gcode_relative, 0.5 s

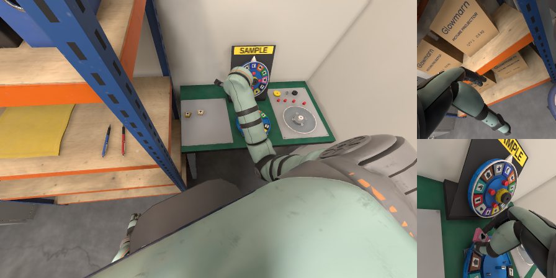R 433 -360 393, 1 1 -100, 36 -93 0, 11, tips 13 23 104, 13 54 105, 6 37 54. L 177 243 81, 0 0 -100, -100 0 0, 81, tips 13 10 103, 18 -89 104, 3 -90 105. Base. Camera 101 -30 903, 39 -22 -89, -42 -91 4

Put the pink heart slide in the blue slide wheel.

T1 G91 G1 X-90.7 Y-79.9 Z-9.5 A0.3 B0.0 C-30.0 S0.0
T1 M100 (middle) 0.0 0.5 -1.5
